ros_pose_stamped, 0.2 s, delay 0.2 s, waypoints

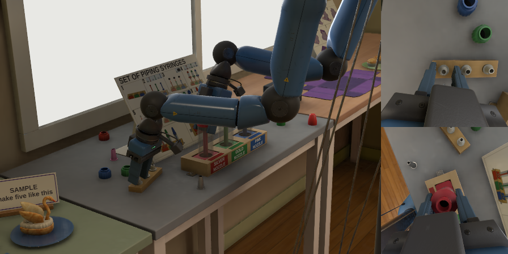R 414 177 984, 7 40 -92, 98 -17 0, 45. L 477 403 898, 31 4 -95, 12 -99 0, 34. Base. Camera -575 1489 1554, 59 -74 -33, -79 -61 -3
right_pose: {position: {x: 0.4136, y: 0.1772, z: 0.9844}, orientation: {x: -0.749, y: -0.629, z: -0.158, w: 0.133}}
right_gripper: {position: 0.0449}
left_pose: {position: {x: 0.4774, y: 0.4032, z: 0.8978}, orientation: {x: -0.986, y: -0.060, z: -0.155, w: 0.009}}
left_gripper: {position: 0.0344}
base: {forward: 0.0000, left: 0.0000, turn_left: 0.000}

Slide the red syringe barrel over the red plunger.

right_pose: {position: {x: 0.4142, y: 0.1761, z: 0.9816}, orientation: {x: -0.750, y: -0.629, z: -0.157, w: 0.131}}
right_gripper: {position: 0.0353}
left_pose: {position: {x: 0.4782, y: 0.4042, z: 0.8978}, orientation: {x: -0.986, y: -0.058, z: -0.156, w: 0.010}}
base: {forward: 0.0005, left: 0.0002, turn_left: 0.000}
